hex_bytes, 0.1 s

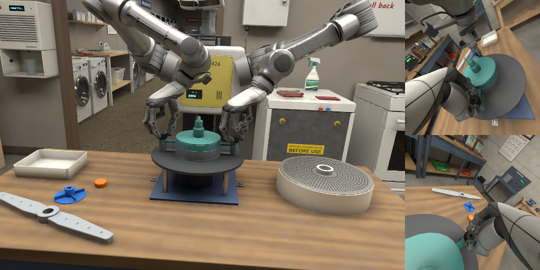R -106 269 839, 0 100 0, -93 0 -38, 18, tips 16 32 134, 26 66 136, 6 66 135, -11 46 61. L 104 270 826, 0 100 1, 92 -1 39, 18, tips 16 -33 134, 27 -67 135, 7 -67 135, -11 -45 61. Base. Camera 1245, 1 31 95, 100 -4 0

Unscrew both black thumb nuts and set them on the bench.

8037F680B7FF810652F8380080080080080080080080080080080080080080080080880765DF948008008008008008008008008008007E57F8800800800
